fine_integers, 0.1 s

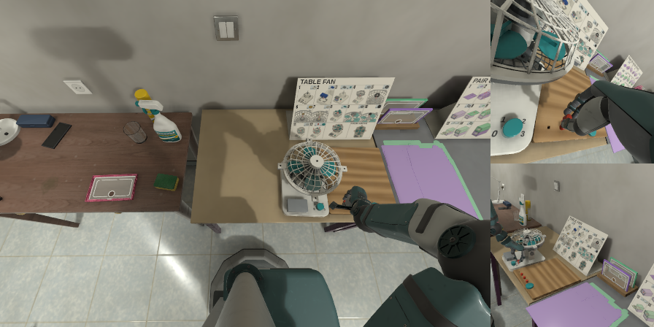R 341 430 106, 2 -1 -100, 55 84 0, 6, tips 15 35 125, 22 57 126, 3 55 125. Base. Head 90 65. Camera -60 234 884, 0 42 -91, 100 0 0
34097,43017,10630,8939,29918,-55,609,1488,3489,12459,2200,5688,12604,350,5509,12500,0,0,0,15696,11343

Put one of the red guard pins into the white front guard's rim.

34093,43035,16914,8928,29946,-99,0,1688,4589,12159,2100,4888,12304,378,5236,12372,23,0,-3,15694,11343
